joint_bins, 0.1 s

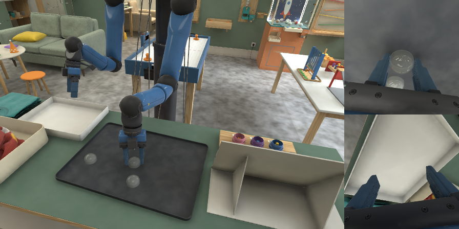R joints -10 5 125 0 -112 35, 478 -145 134, 31 5 -95, 40 90 18, 94. L joints 11 19 87 -5 -97 28, 571 327 28, 14 11 -98, -64 77 0, 46. Torso joints 665. Base. Camera 994 745 625, -71 -44 -55, -55 84 4

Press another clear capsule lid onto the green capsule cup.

128 128 128 128 128 128 255 131 128 139 128 117 124 94 128 128 128 128
